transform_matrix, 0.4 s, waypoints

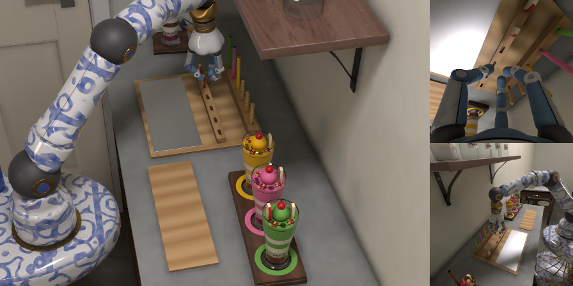R 514 314 953, 8 0 -100, 100 0 8, 15, tips 0 -23 146, 10 6 147, -11 6 147. Base. Camera 207 -1151 2053, 16 73 -67, 98 -21 0
matrix: 0.001 0.997 0.079 0.514 1.000 -0.001 -0.001 0.314 -0.001 0.079 -0.997 0.953; gripper: 0.015; thumb: 0.000 -0.023 0.146; index: 0.010 0.006 0.147; middle: -0.011 0.006 0.147
base: 0.000 0.000 0.000

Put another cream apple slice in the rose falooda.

matrix: 0.003 1.000 0.010 0.521 1.000 -0.003 0.000 0.381 0.000 0.010 -1.000 0.922; thumb: 0.000 -0.022 0.147; middle: -0.010 0.006 0.147
